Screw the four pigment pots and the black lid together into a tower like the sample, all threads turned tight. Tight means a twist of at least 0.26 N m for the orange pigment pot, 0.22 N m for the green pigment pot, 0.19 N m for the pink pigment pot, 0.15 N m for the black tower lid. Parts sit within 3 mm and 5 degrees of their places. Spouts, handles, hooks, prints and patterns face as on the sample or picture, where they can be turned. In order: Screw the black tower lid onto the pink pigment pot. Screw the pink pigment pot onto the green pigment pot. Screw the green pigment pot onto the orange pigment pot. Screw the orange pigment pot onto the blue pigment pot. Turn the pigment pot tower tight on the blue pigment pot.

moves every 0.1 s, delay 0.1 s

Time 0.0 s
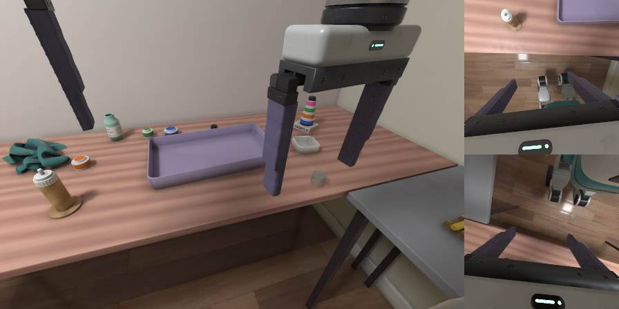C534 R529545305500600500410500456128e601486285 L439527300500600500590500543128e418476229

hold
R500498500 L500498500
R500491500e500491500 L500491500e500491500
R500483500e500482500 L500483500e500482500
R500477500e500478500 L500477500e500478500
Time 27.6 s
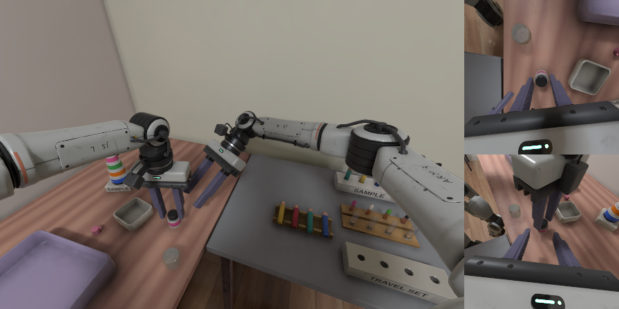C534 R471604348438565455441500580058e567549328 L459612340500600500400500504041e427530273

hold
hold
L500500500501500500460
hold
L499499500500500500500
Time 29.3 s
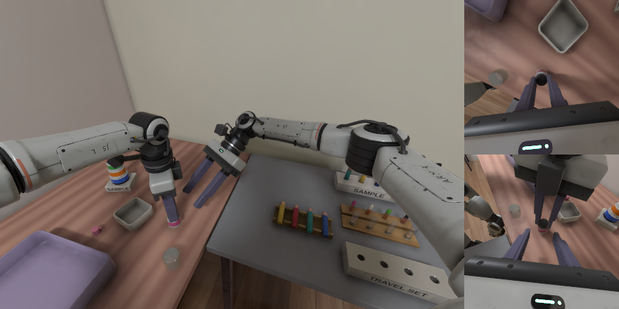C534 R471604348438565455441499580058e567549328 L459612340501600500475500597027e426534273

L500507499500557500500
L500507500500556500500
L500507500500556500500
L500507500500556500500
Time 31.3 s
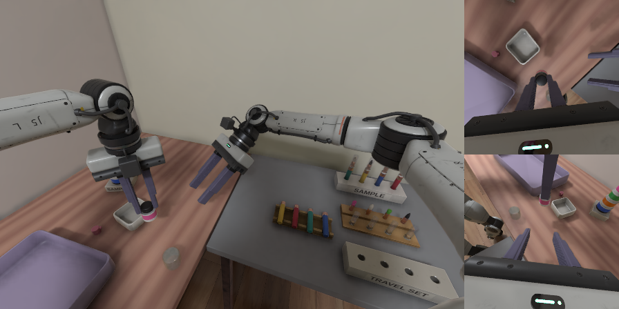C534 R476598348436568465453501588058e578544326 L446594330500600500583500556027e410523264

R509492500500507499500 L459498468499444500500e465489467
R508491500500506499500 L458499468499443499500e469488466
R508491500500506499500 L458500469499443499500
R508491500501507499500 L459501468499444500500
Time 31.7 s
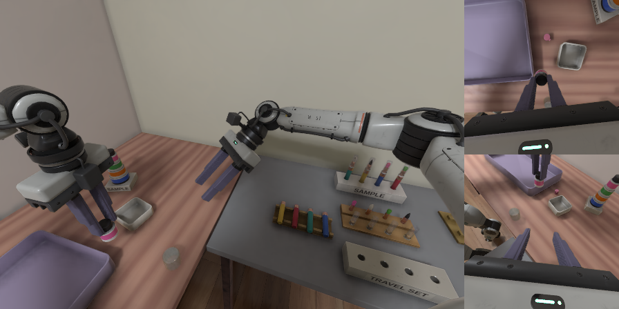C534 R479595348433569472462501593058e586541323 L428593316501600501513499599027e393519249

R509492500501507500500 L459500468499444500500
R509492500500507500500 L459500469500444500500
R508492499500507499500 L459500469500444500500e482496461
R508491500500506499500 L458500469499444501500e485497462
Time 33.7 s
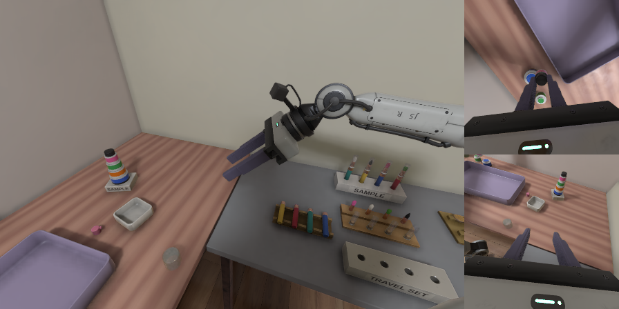C534 R498575347426566510513500599058e614536304 L338594247500600500581500442027e373532181

R506493500500505501500 L470503478499446500500
R505495500500503501500 L477502483499453501500
R504497500500502501500 L484501488500464501500
R502498500 L492500494500480501500
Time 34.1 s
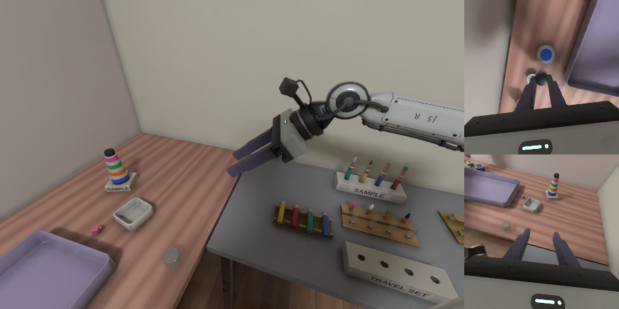C534 R501572347425565515520500598058e617536301 L325595237501600499599499516027e373533181

hold
L500500500
hold
L499501500500499500500
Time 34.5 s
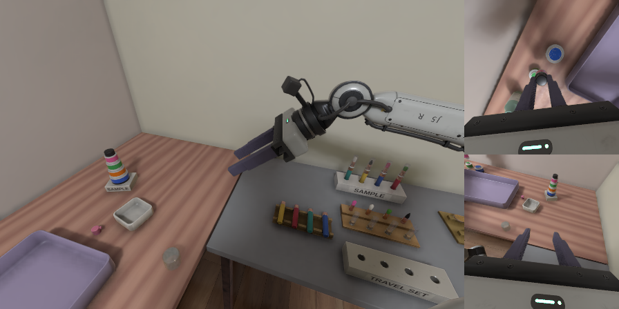C534 R501571347425565516521500598058e617536300 L322595235500600499594500534027e373533181

L496504496500495500500
L493508493500491500500
L491511491501489500500
L491512491501489500500
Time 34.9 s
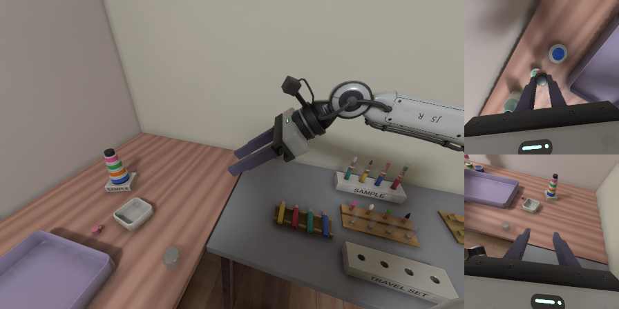C534 R501571347425565516521500598058e617536300 L321597234500600499592500540027e373533181

L493511493500492500500
L496509496500496500500
L498509499
L500509500
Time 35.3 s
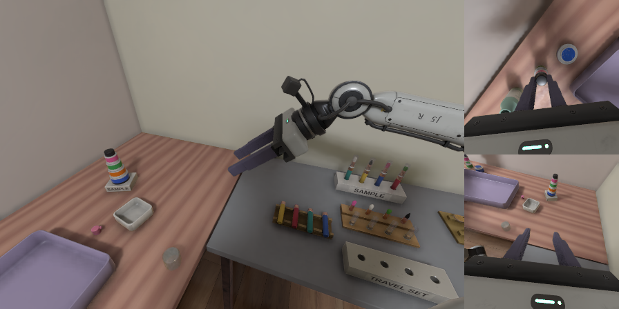C534 R501572347425565516521500598058e617536300 L318602231500600500586500551027e373535180

L501509500
L500507501
L500506500
hold
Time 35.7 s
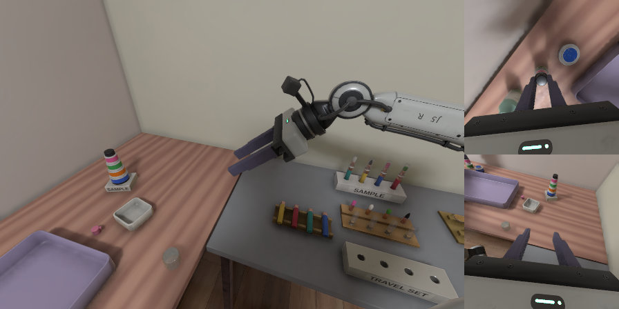C534 R501571347425564516521500598058e617536300 L317604231500600500586500551027e373535180

hold
L500506499499523500500
L500506499499546500500
L500507499500555500500
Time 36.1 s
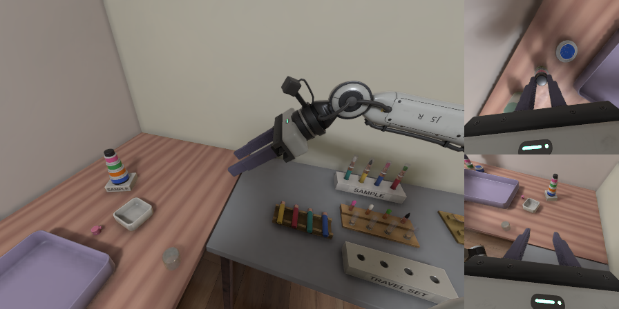C534 R501572347425564516521500598058e617536300 L317604231500600500595500530027e373535180

L500507499500556500500
L500507499499557500500
L500507498499557500500
L500507498499557500500
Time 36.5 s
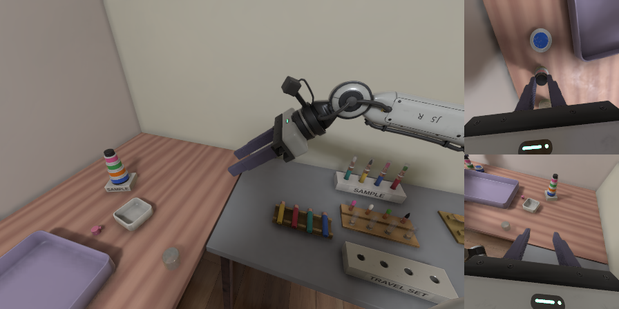C534 R501572347425564516521500598058e617536300 L317604231500600500587500450027e373536180

L500507498499557500500
L500507498499557500500e501498500
L500507498499556500500
L500507497499556500500
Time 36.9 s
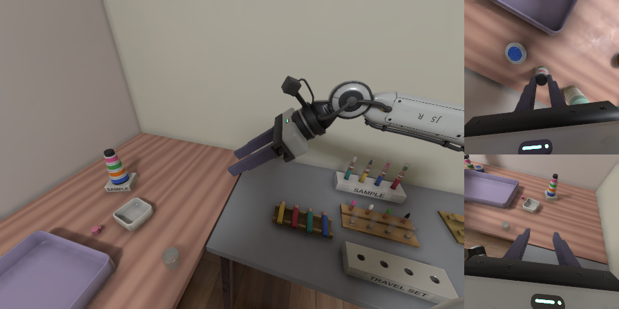C534 R501572347425564516521500598058e617536300 L317604231500600500520500402027e373536180

L500507497499557500500
L500507497499557500500
L500507497499556500500
L500507496499556500500
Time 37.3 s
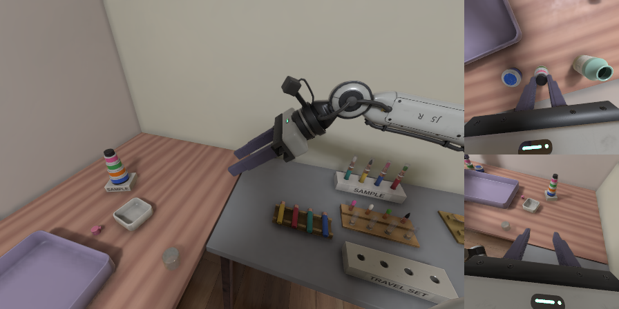C534 R501572347425564516521500598058e617536300 L317604232499600501441500419027e373536180

L499507496499557500500
L499507497499557500500
L499507497499556500500e501499500
L499507497499556500500e500497501
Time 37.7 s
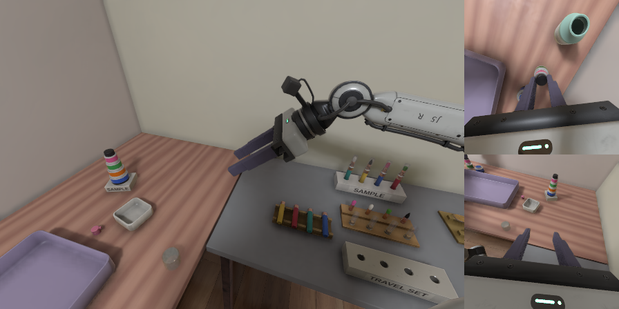C534 R501572347425564516521500598058e617536300 L318605232500600501401500490027e373537180

L499507497499557501500
L499507497499557501500
L499507498499556501500
L498506498499556501500
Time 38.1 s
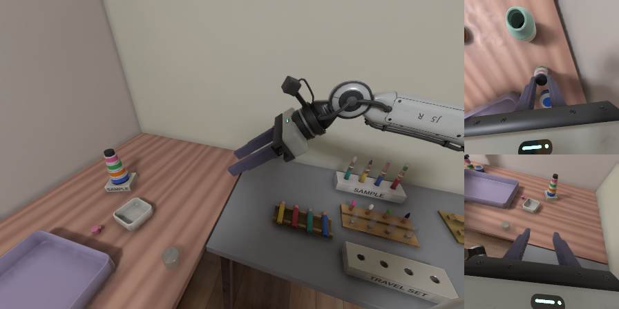C534 R501571347425564516521500598058e617536300 L318605231500600501426500567027e373536180

L498505498500557500500
L499505498500557500500
L499504499500557501500
L499503499500557500500
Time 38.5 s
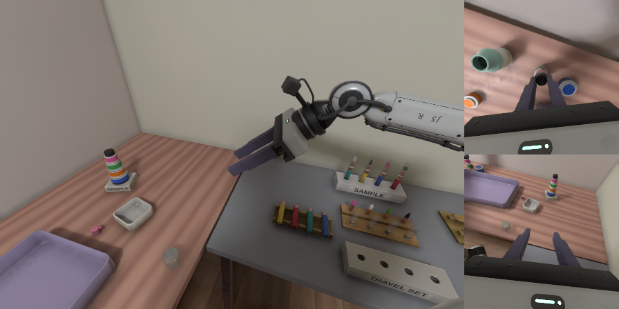C534 R501571347425564516521500598058e617536300 L318605231500600500500500600027e373536180

L499502499500553500500e501496501
L499502499500533500500
L500502500500512500500
hold
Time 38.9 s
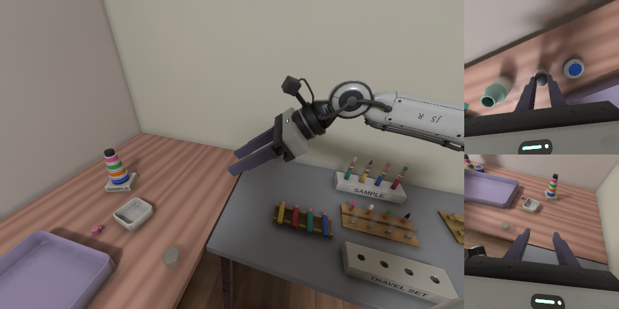C534 R501571347425564516521500598058e617536300 L318605231500600500556500583027e373536180

L500502500500501500500
hold
hold
L500502500500500500514
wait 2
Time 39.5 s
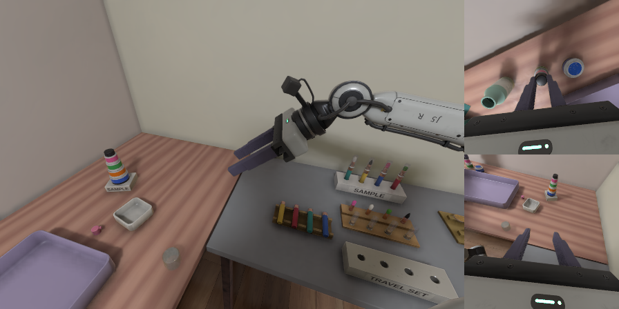C534 R501571347425564516521500598058e617536300 L318605231500600500557500582027e373536180

hold
L500500500500496500500
L500500500500479500500
L500500500500460500500
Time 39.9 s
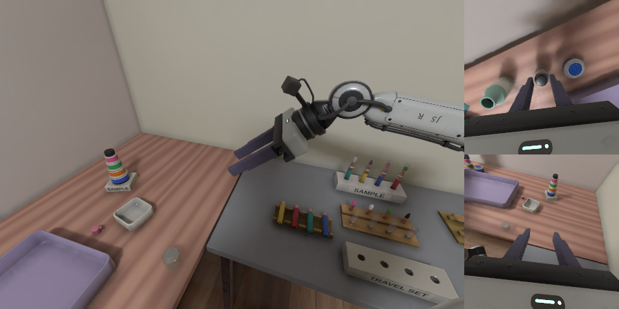C534 R501571347425565516521500598058e617536300 L318605231500600500555500583041e373536180

L500500500500450500500
L500500500500448500500
L500500500500448500500
L500500499500449500500
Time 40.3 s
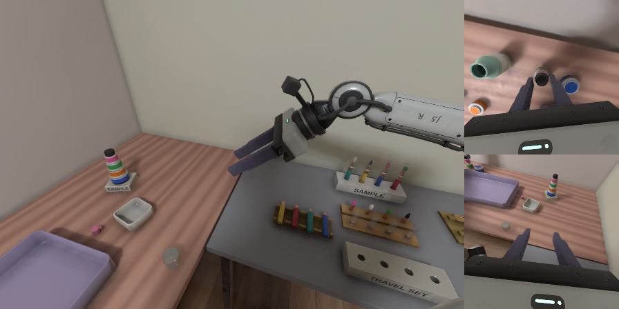C534 R501571347425565516521500598058e617536300 L318605231500600500491500600041e373536180

L500500500500449500500
L500500500501449500500
L500500500501448500500
L500500500500448500500
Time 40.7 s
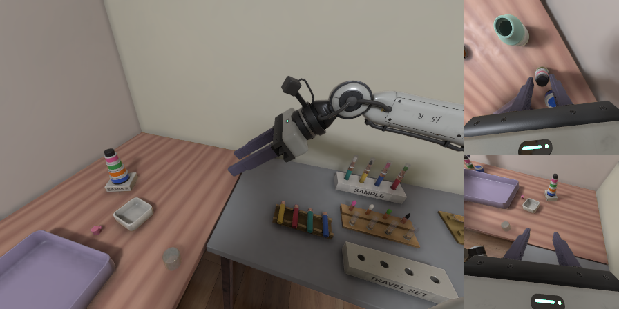C534 R501572347425565516521500598058e617536300 L318605231500600500425500566041e373537180

L500500500500449500500e500497502
L500500501500449500500
L500500501500448500500
L500500500500448500500
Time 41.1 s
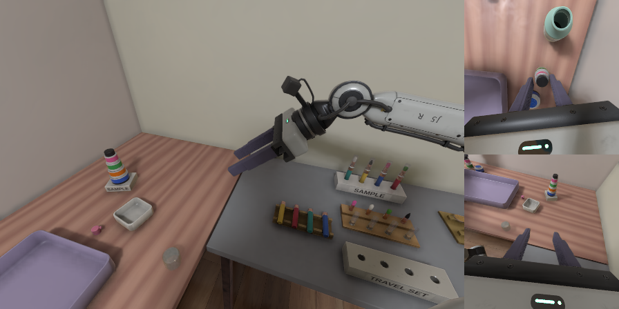C534 R501572347425565516521500598058e617536300 L318605231500600500400500494041e373536180

L500500499500449500500
L500500499500449500500
L500500500500448500500
L500500500500448500500
